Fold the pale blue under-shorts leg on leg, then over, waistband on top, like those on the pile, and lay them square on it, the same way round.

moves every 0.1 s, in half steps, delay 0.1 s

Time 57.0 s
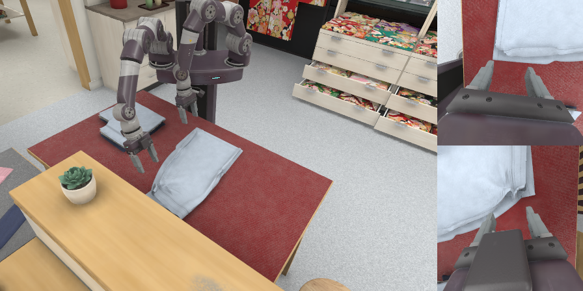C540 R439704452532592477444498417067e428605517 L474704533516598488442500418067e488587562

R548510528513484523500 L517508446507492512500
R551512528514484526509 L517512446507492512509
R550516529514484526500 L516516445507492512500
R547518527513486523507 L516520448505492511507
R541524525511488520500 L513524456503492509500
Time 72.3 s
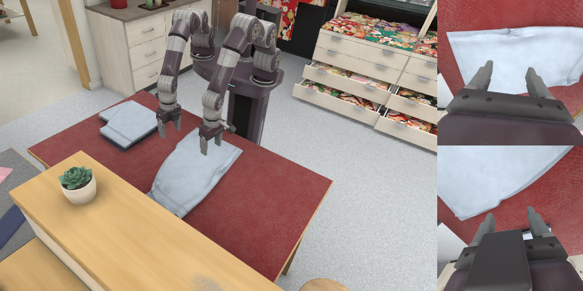C540 R455696495500600500432500426070e469597550 L501696470500600501432500427070e525585509

R537518484500488500500 L530518453498488499500
R531518487498488499500 L525520459497488501500
R521518490498492499500 L518520471497490501500
R515518496500494500500 L511518481
R506518499 L505518493500498500500
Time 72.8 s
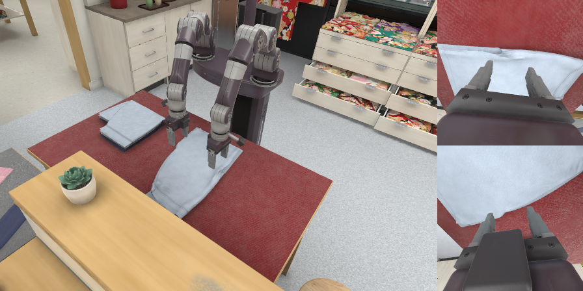C540 R463702491500600500440500420070e474602546 L507702459500600500440500420070e528592501

R502518501 L500518500
R501518503 L501518503
R501518503 L501516503
R501516503 L501514503
R499514502 L499514502
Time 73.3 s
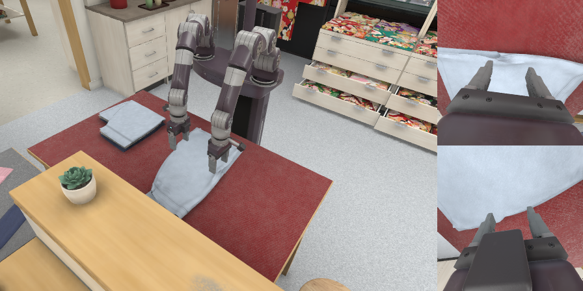C540 R464707491500600501441500420070e474606545 L508707458500600500441500420070e528596498

R499514502 L498514503
R499514504 L499514504
R499512504 L501512503
R501508503 L501508503
R499504502 L501504503
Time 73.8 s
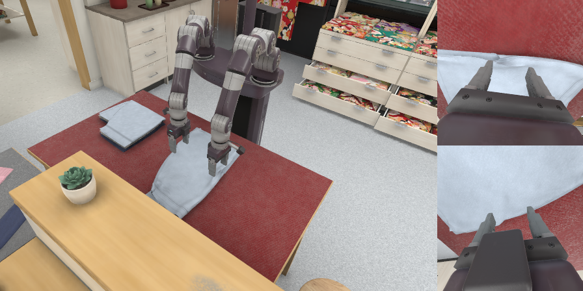C540 R464711491500600500441500420070e474609544 L508711458500600500440500420070e527599497

hold
hold
R501498503
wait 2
R498498503 L498498503
R497498505 L497496505
hold
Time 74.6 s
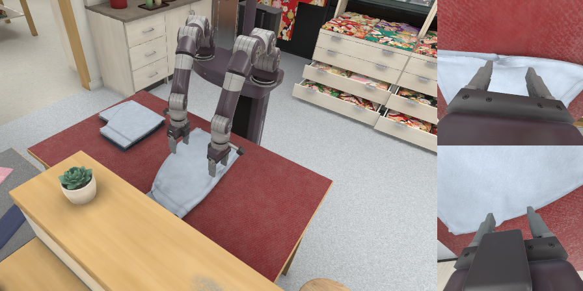C540 R463711491500600500441500420070e474609544 L508711458500600500440500420070e527600497

hold
hold
L501500503
R499502504 L501504503
R498508506498500499500 L499506504498500499500
R495510507 L499508504
